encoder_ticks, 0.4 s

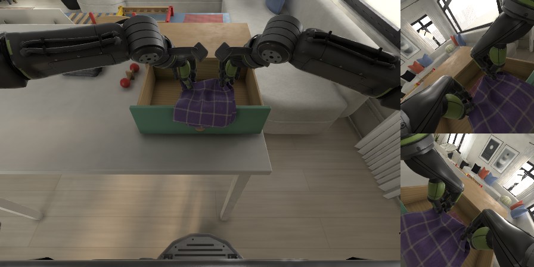R joints 86 39 -80 105 60 -64 52, 544 -70 1016, 6 14 -99, 93 35 10, 0, tips 12 53 120, 21 42 122, 0 56 126, -11 42 119, -28 49 110. L joints 97 32 -94 102 62 -58 62, 544 29 1015, 6 -13 -99, -94 33 -10, 0, tips 16 -39 125, 22 -54 126, 4 -51 127, -13 -47 121, -28 -49 109. Torso joints 417. Base. Head 0 54. Camera 97 0 1377, 59 0 -81, 0 -100 0
3022,2488,1136,3241,2733,1319,2638,0,12,53,120,21,42,122,0,56,126,-11,42,119,-28,49,110,3147,2416,974,3214,2750,1383,2757,0,16,-39,125,22,-54,126,4,-51,127,-13,-47,121,-28,-49,109,417,0,0,2048,2048,2662

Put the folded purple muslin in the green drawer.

2988,2450,1127,3135,2720,1376,2582,0,21,85,98,18,24,111,5,41,118,-11,42,119,-28,49,110,3104,2381,968,3106,2744,1437,2698,0,21,-84,97,19,-26,112,5,-35,118,-13,-47,121,-28,-49,109,417,0,0,2048,2048,2662
